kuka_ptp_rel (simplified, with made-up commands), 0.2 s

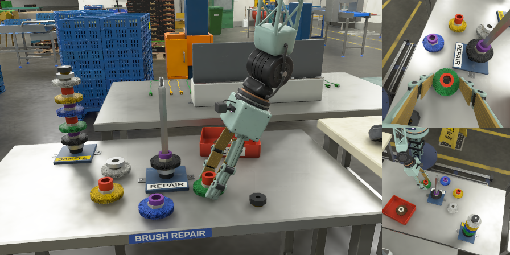R joints -15 54 115 81 26 -155, 687 326 32, -2 44 -90, 100 3 0, 84. Torso joints 160. Camera -149 469 505, 93 -10 -35, -12 -99 -2

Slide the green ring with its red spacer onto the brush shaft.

PTP_REL {A1 0.01, A2 -0.02, A3 0.03, A4 0.04, A5 0.02, A6 -0.06}
GRIP(44.6)
